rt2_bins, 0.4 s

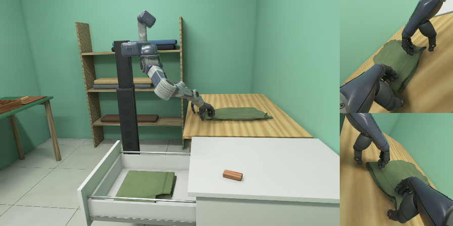R 451 -149 225, 12 10 -99, 78 61 16, 52, tips 15 13 125, 21 80 125, 4 80 125, -12 81 122, -28 82 109. L 422 -3 224, 15 -5 -99, -94 31 -16, 52, tips 15 -13 124, 21 -80 125, 4 -81 125, -13 -81 122, -28 -83 109. Base. Camera 178 -1664 747, 1 95 -30, 100 -3 -4

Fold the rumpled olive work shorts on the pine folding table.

0 128 133 123 128 128 128 117 128 128 128 128 128 128 128 128 128 128 128 128 128 128 128 128 129 123 128 128 128 117 128 128 128 128 128 128 128 128 128 128 128 128 128 128 128 128 128 128
